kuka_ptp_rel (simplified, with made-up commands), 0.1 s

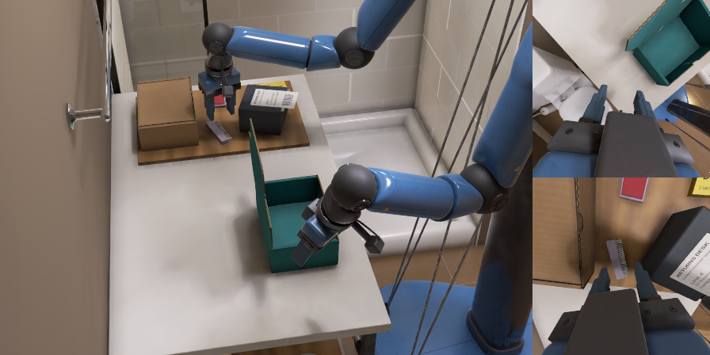R joints 21 23 78 -5 -98 58, 544 -414 935, 2 -10 -99, -99 -17 0, 46. L joints 11 12 108 24 -109 -59, 525 213 1032, 22 -35 -91, -86 -52 -1, 50. Torso joints 792. Base. Camera 867 1162 2057, -20 -74 -64, -96 29 -3

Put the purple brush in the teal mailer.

R: PTP_REL {A1 -0.02, A2 0.47, A3 -2.70, A4 0.01, A5 2.24, A6 0.01}
